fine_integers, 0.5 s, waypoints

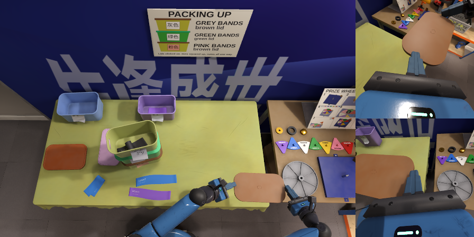R 461 -653 1065, 80 23 -56, 28 -96 1, 0. L 475 -390 1062, 31 -80 -52, -93 -36 0, 0. Base. Camera 332 -127 2247, 38 1 -93, 2 -100 0
46128,-65286,106455,-26391,-3866,-14121,0,47547,-38967,106242,19283,-13249,10834,0,0,0,0

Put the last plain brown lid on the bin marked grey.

49083,-54779,112808,-25926,-4683,-13799,0,48871,-29081,112895,19710,-12723,11173,0,2,11,1
